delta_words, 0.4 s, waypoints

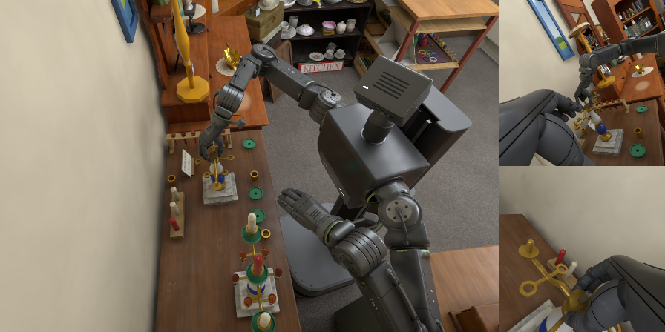R -119 728 559, 11 97 -20, -88 0 -47, 21, tips 13 21 105, 20 54 106, 5 56 105, -9 36 47, -18 35 43. L 129 618 316, -12 88 46, 67 42 -62, 81, tips 13 10 103, 18 -89 104, 3 -90 105, -11 -90 102, -24 -88 86. Base. Camera 951, 0 81 58, 100 0 0

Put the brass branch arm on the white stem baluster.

R left 1 up 10 away 2 open 5t500497500i499502500m500502500r500499500l500500500 L right 0 B500500500
